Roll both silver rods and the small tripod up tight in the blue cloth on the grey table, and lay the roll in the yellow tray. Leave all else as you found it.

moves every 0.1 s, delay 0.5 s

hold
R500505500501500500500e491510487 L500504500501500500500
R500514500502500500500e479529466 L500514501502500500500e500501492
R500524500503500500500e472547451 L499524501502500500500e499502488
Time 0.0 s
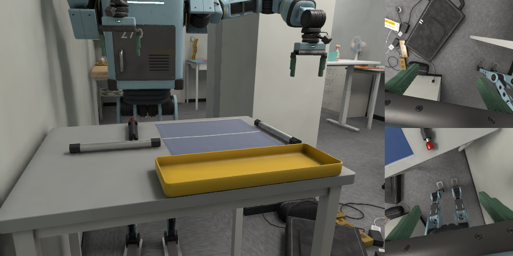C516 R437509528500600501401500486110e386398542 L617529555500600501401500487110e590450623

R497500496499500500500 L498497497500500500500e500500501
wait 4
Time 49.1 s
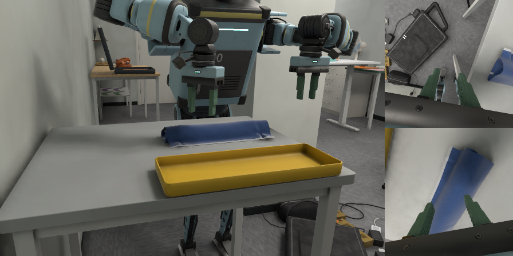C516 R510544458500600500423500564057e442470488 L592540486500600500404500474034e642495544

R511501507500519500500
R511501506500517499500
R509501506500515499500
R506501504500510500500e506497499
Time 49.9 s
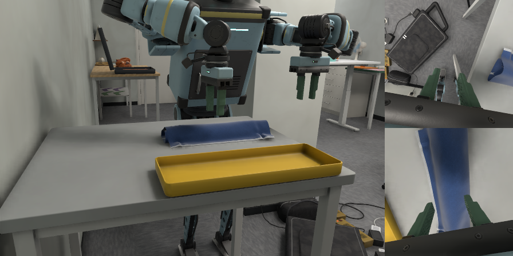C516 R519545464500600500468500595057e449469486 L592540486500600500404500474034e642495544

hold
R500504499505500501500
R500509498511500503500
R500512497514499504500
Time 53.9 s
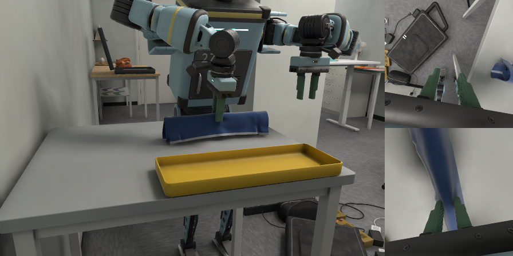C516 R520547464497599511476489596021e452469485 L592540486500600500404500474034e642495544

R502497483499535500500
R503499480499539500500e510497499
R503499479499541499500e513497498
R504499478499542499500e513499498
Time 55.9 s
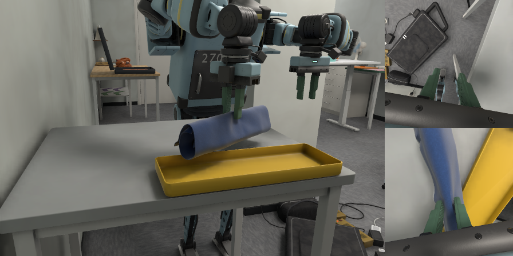C516 R527540426500600500568500426011e479471484 L592540486500600500404500474034e642495544

R500500500
hold
hold
hold
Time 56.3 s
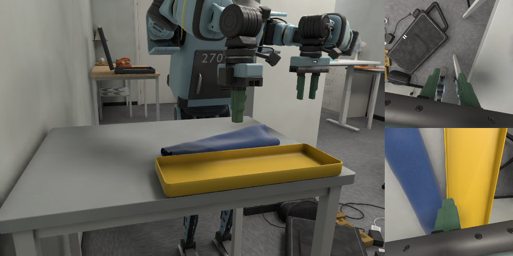C516 R529540417502600492543492410000e484474484 L592540486500600500404500474034e642495544

hold
R500500500500500500540
R500500500500500500540
R500500500500500500540
R500500500500500500540
R500500500500500500540
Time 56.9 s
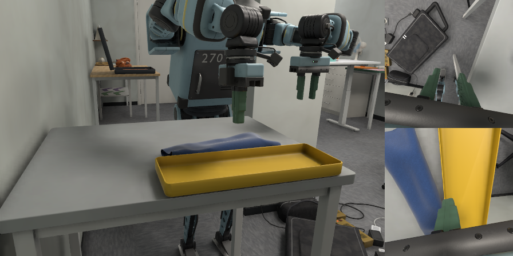C516 R529540417502600492543491410000e484474484 L592540486500600500404500474034e642495544

R500500500500500500540
R500500500500500500539
hold
hold
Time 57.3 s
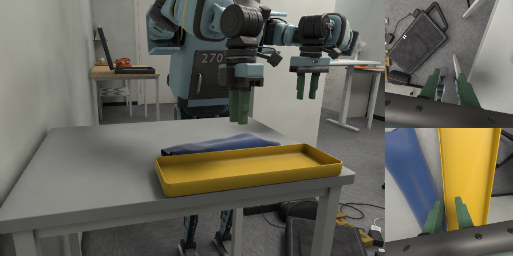C516 R529540417502600491543491410039e484474484 L592540486500600500404500474034e642495544

hold
R499500501
R498502505501500500500
R497505511502499501500
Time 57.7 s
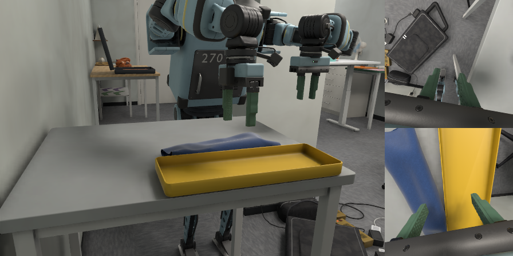C516 R529540417502600491543491410096e484474484 L592540486500600500404500474034e642495544

R495509519503498501500
R494511524503497501500
R493511526504497501500
R493512525504497501500e479502498
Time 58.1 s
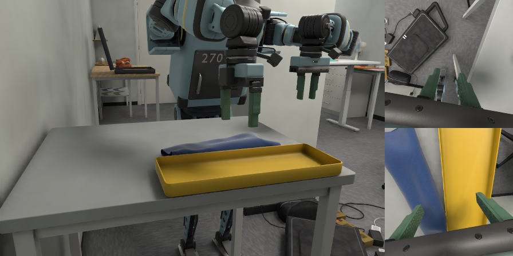C516 R529540418502600492543491410099e483473484 L592540486500600500404500474034e642495544

R494514520503498501500
R495517515503499500500
R497517509
R498519505
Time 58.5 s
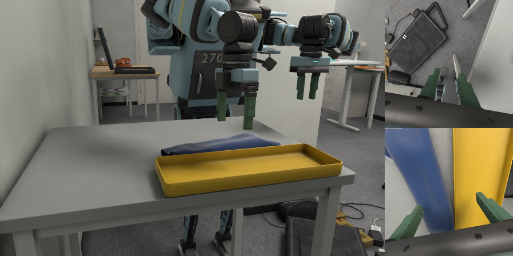C516 R527544426501600496546496411099e475470484 L592540486500600500404500474034e642495544

R500519502
R500518501
R500517500
R500516500
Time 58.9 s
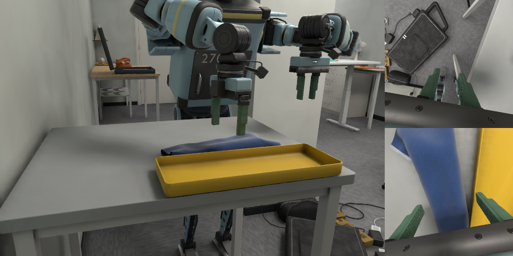C516 R524550434500600500548500413099e470473483 L592540486500600500404500474034e642495544

R500512500
R499508500
hold
R500501500
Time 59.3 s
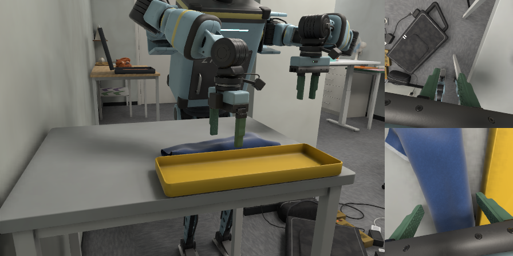C516 R524558435500600500548500412099e470477482 L592540486500600500404500474034e642495544

hold
hold
R500500500500499500470
hold
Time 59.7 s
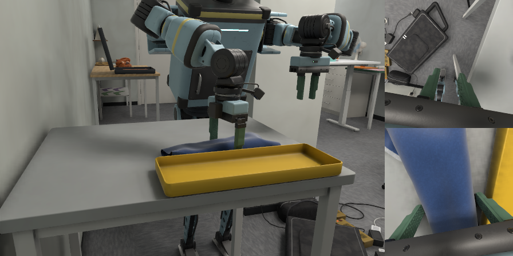C516 R524563435500600500548500412099e471479482 L592540486500600500404500474034e642495544

hold
hold
hold
hold
hold
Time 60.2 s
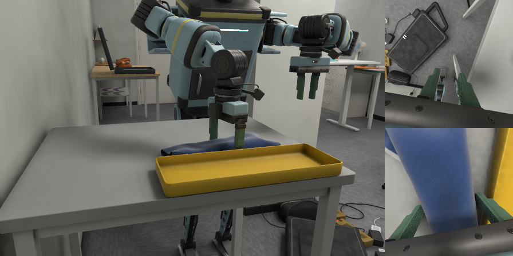C516 R524563435500600500549500413097e471479482 L592540486500600500404500474034e642495544

hold
hold
hold
R500501500500500500490
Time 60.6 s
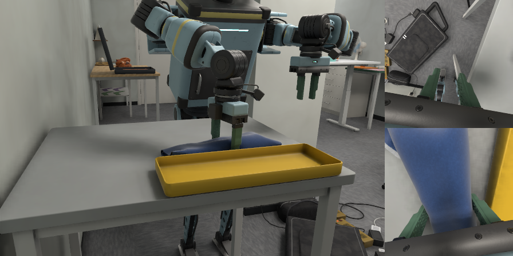C516 R524563435500600500549500413076e471479482 L592540486500600500404500474034e642495544

hold
hold
hold
hold
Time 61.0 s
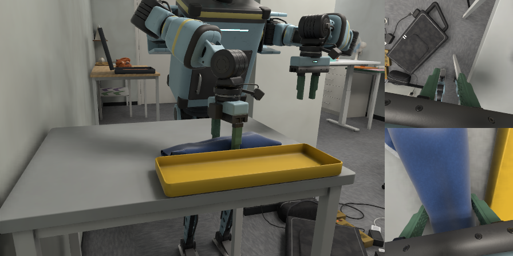C516 R524563434500600500549500413076e471479482 L592540486500600500404500474034e642495544

hold
hold
hold
hold
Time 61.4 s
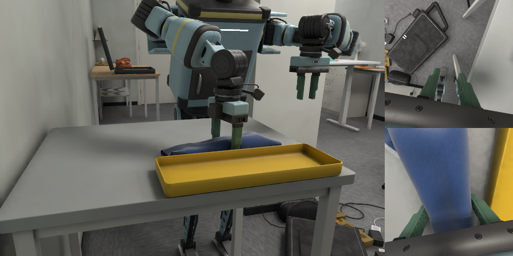C516 R524563434500600500549500413076e471479482 L592540486500600500404500474034e642495544

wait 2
R498500500500501500500 B500500501
R495500500 B500500504
R492500500500502500500 B500500507
R489501500500502500500 B499500509
R486501500500502500500 B499500511
R483500500500503500500 B499500514
R482498499500504500500 B499500517
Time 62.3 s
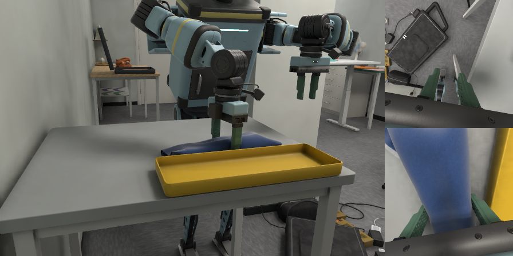C516 R524563435500600500549500413076e471479482 L593540486500600500404500473034e643495544

R480499500500504500500 B499499519
R477500500500504500500 B499499520
R475501500500504500500 B499500521
R474501500500504500500 B499500522
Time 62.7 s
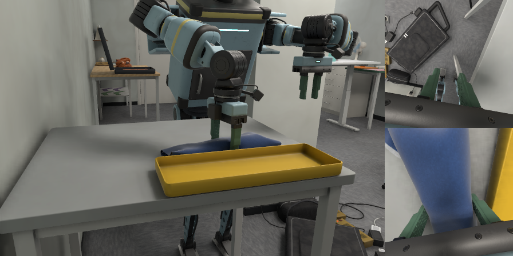C516 R523563435500600500549500413076e470479481 L596540489500600500404500471034e644495547

R474501500500505500500 B499500523
R474501501500505500500 B499500523
R473501501500505500500e480494503 B499500524
R474500500501504500500 B499499523
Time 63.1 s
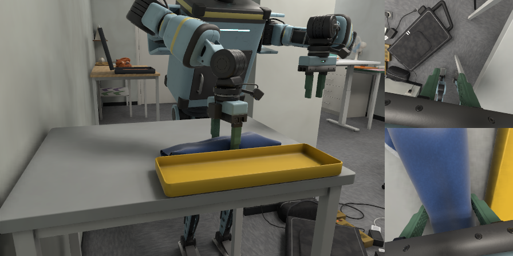C516 R523563435500600500549500413076e468477478 L602540494500600500407500464034e647495556

R476500500501504500500 B499499522
R476502500500504500500 B499500521
R477501500500504500500 B499500520
R480500500500504500500 B499500518
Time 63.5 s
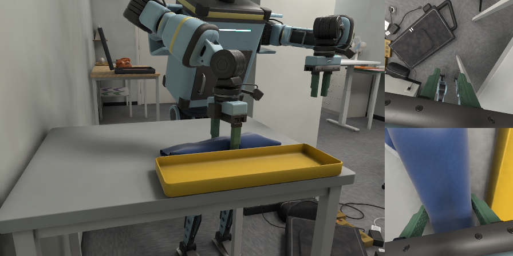C516 R523563435500600499548499412076e467475476 L608540499500600500409500459034e649495563

R482501500500503500500 B499500516
R484501500500503500500 B499500514
R488500500 B500500512
R491500500500502500500 B500500509
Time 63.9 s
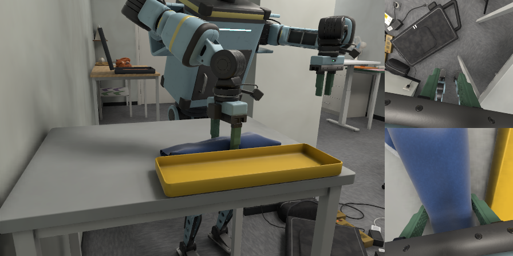C516 R523563435500600500549500413076e467474474 L614540505500600500412500453034e650495571

R494501500 B500500506
R496501500
hold
hold
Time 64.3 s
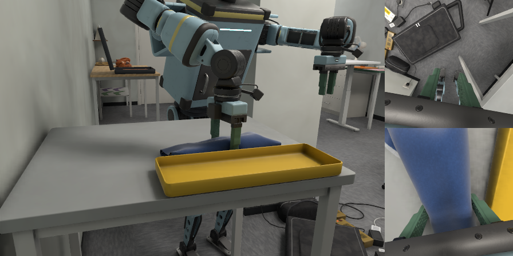C516 R524563435500600500549500413076e466473472 L619540510500600500414500448034e651495579

hold
R500498500500501500500
R500496501500502500500e497502500
R501493502500504500500e493504501
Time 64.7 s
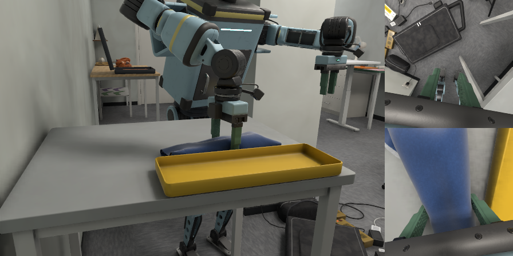C516 R524563435500600500549500413076e466473472 L620540511500600500415500448034e652495580

R501491502500505500500
R502488500500507499490e494501501
R502483499500508499490e493502501
R502481499500508500490
R502481498500508500490
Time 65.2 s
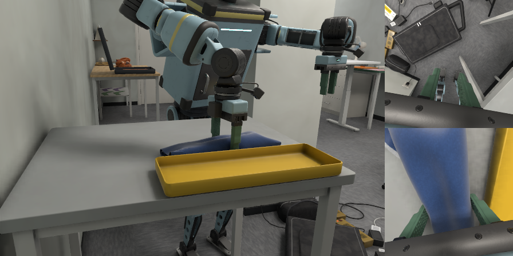C516 R524561435500600500547500412074e464474472 L620540511500600500415500448034e652495580

R502485499500506500490
R501490499500504500460
R500496499500502500460
R500499500500501500471
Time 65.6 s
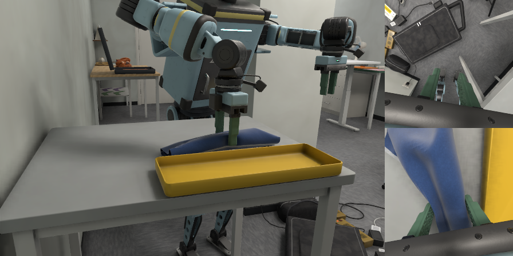C516 R524556435500600500539500408057e462474472 L620540511500600500415500448034e652495580

hold
R500500500
R500500500500500500540
R500500500500500500540
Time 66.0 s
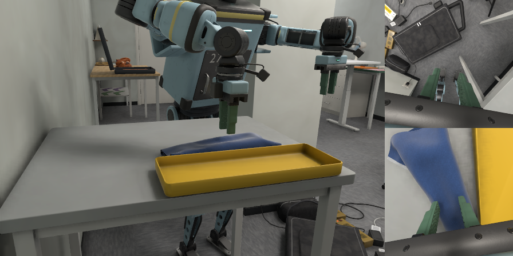C516 R525549435500600500530500405022e462472473 L620540511500600500415500448034e652495580

R500500500500500500540
R500500500500500500540
R500500500500500500540
R500500500500500500540
R500500500500500500540
R500500500500500500540
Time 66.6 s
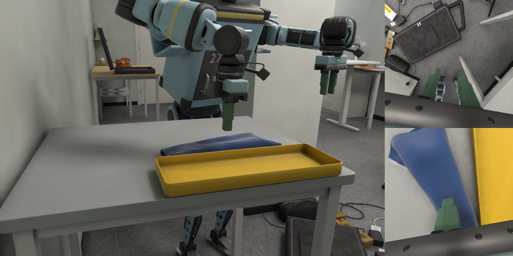C516 R525549435500600500530500405000e462472473 L620540511500600500415500448034e652495580

R500500500500500500540
R500500500500500500536
hold
hold
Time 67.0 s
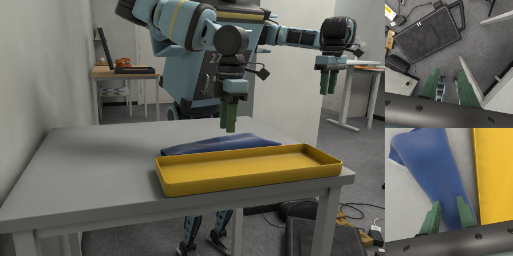C516 R525549435500600500530500405037e462472473 L620540511500600500415500448034e652495580

hold
R499500500498498499500
R498500500496496498500
R496499500493494497500
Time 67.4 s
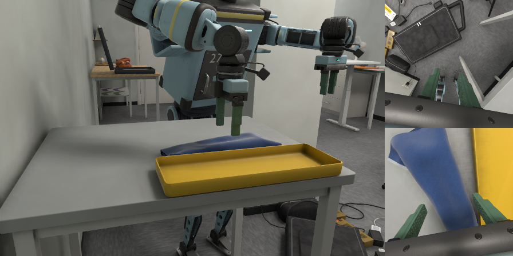C516 R525549435500600500530500405102e462472473 L620540511500600500415500448034e652495580

R494499500490491496500
R493498501488490495500e472508508
R494498501488490495500e471511509
R496503499491492496500e482508506
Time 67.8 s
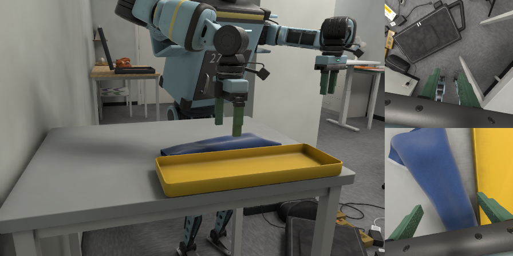C516 R525549435500600499531499405102e461472473 L620540511500600500415500448034e652495580

R499509498495495498500
R500513499
R500515499
R500515499
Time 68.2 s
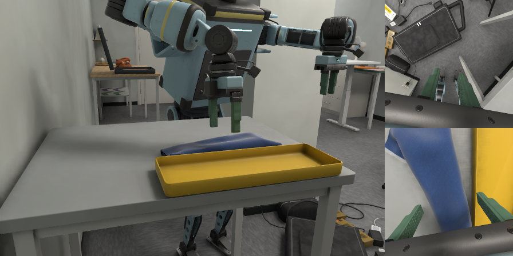C516 R522549435508598483543481411102e449474476 L620540511500600500415500448034e652495580

R500516500
R501513500
R500509500
R500505499
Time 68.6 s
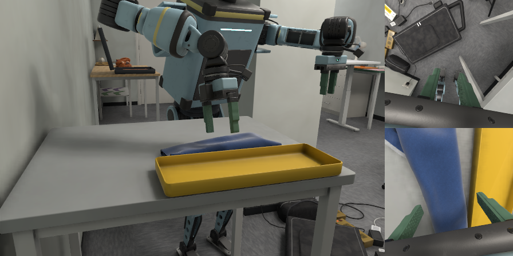C516 R521552434512597477547474416102e448476477 L620540511500600500415500448034e652495580

hold
hold
hold
R500500501500500499482
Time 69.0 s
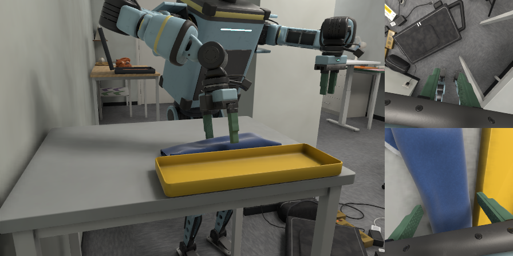C516 R522558434512597478547475416102e449478476 L620540511500600500415500448034e652495580

hold
R500500500500500500500
hold
hold
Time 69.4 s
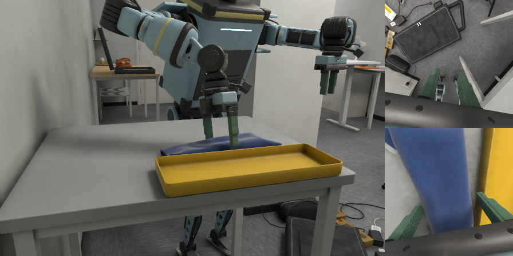C516 R522559434512597477547474416102e449479476 L620540511500600500415500448034e652495580

hold
hold
R500502500
hold
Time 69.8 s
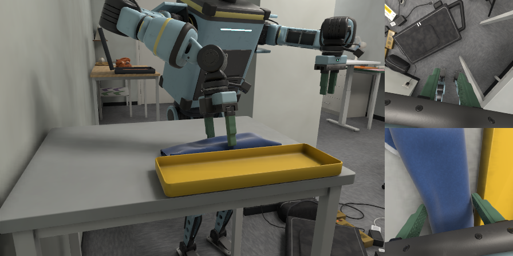C516 R522559434513597477547474416084e449479476 L620540511500600500415500448034e652495580

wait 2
R500500500500500500490
R500500500500500500490
R500501500500500500490
R500501500500500500490
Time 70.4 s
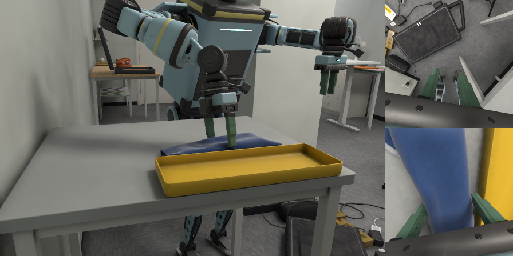C516 R522560434513597477547474416084e449479476 L620540511500600500415500448034e652495580

hold
R500501500500500500497
hold
hold
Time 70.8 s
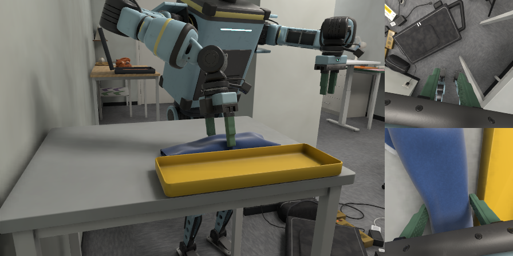C516 R522560434513597477547474416075e449479476 L620540511500600500415500448034e652495580

hold
hold
R500500500
R500500500500500500493
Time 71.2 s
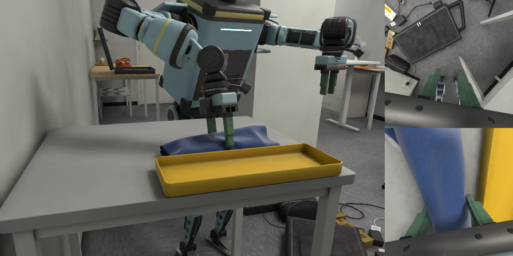C516 R522560434513596477547474416063e449479476 L620540511500600500415500448034e652495580

R499497501
R498494503
R498492503
R499493503
R500496502
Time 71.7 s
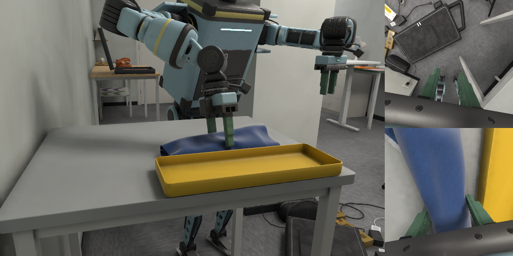C516 R522560434513596477547474416062e449479476 L620540511500600500415500448034e652495580

hold
hold
hold
R498499502500500500460
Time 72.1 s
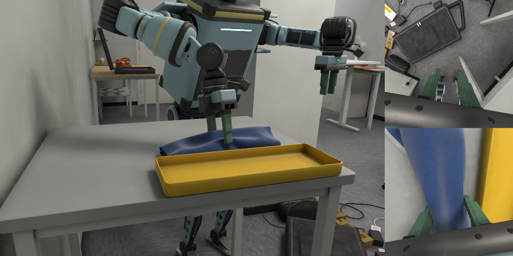C516 R521558435513596477547474416056e448478476 L620540511500600500415500448034e652495580

R497499505500500500460
R497500506500500500460
R497501506500500500461
R498502504
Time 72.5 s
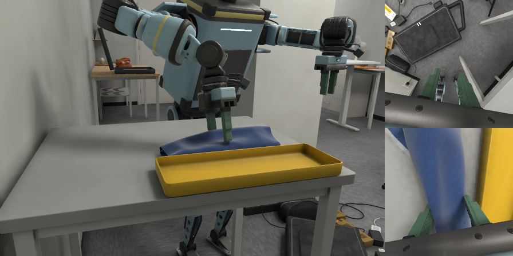C516 R521557435513596477547474416056e447478476 L620540511500600500415500448034e652495580

R499502501
R500502500
hold
hold
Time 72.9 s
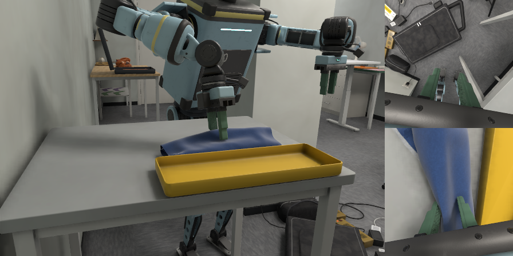C516 R520557437513596477547474416022e445478477 L620540511500600500415500448034e652495580

hold
hold
R500498500499500501500
R500496500499500503500
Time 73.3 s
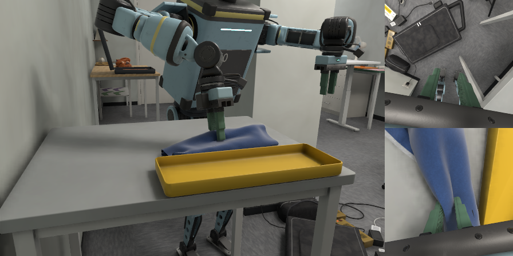C516 R520557438513596477547473416021e445479477 L620540511500600500415500448034e652495580

R501495499498500504500
R501494498498500504500
R502494497498500503500
R503495495498500502500
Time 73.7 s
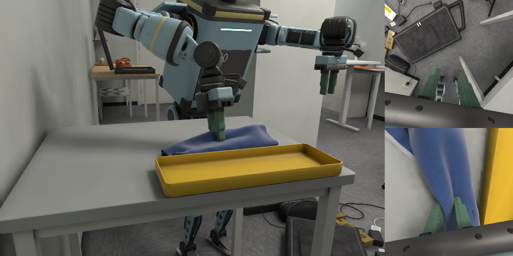C516 R519557438513596477547473416021e445478477 L620540511500600500415500448034e652495580

R503497494
R503498494500500501500
R503499494
R503500495
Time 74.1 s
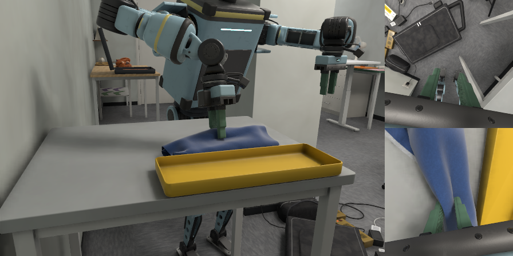C516 R520556437509596475548474416021e447477477 L620540511500600500415500448034e652495580

R502502497
R501502499
R500502500
R500501500
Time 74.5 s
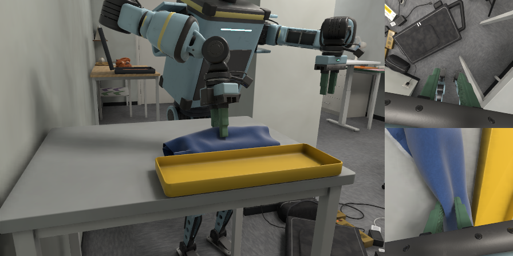C516 R521554435506596473549474417021e449477476 L620540511500600500415500448034e652495580

hold
hold
hold
R500500500500500500510
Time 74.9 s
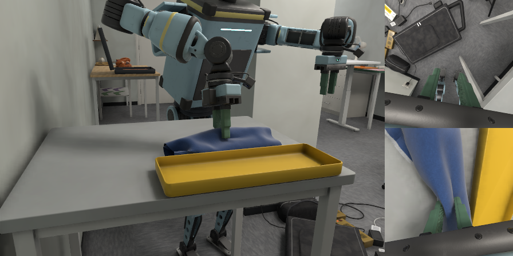C516 R522555434506596473549474417021e451477475 L620540511500600500415500448034e652495580

R500500500500500500506
hold
hold
hold
R500501500
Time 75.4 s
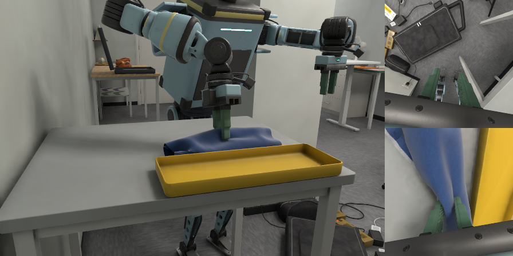C516 R522555434506596473549474417026e451477475 L620540511500600500415500448034e652495580

hold
R501501499501500498500
R501502499501500496500
R501503499502500496500
R501503499503500496500
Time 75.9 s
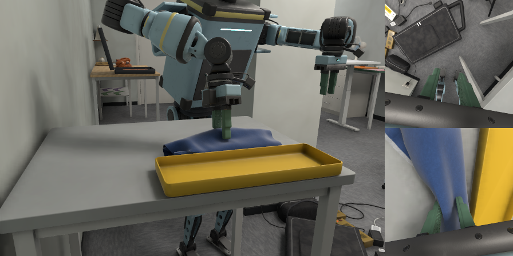C516 R522555434506596473549474417027e451477475 L620540511500600500415500448034e652495580

R501502499502500497500
hold
hold
R501502499
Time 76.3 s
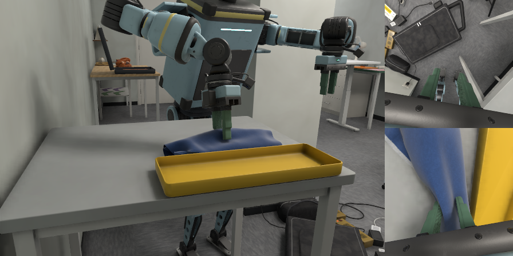C516 R522556434510596475548473416027e450478475 L620540511500600500415500448034e652495580

R501503499
hold
R500501500
hold
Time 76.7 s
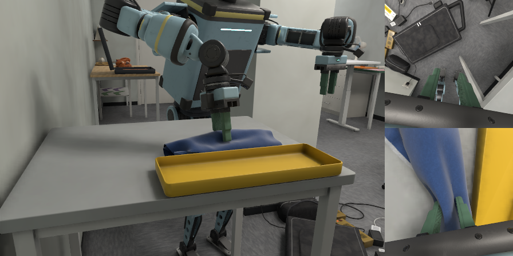C516 R522557433513596477547474416027e449479476 L620540511500600500415500448034e652495580

hold
R500501500500500500490
R500501500500500500490
R500501500500500500490
